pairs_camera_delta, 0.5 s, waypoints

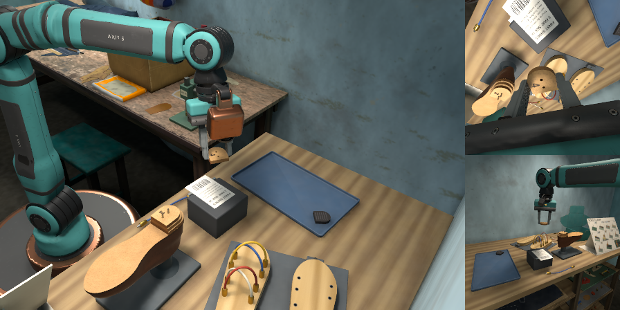R -35 -8 852, 5 93 37, 95 -16 27, 43. Camera 743, 3 -81 -59

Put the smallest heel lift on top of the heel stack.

position x=-66 y=+24 z=-82 rotation rx=-1.4 ry=+28.7 rz=+21.3 grip=-10
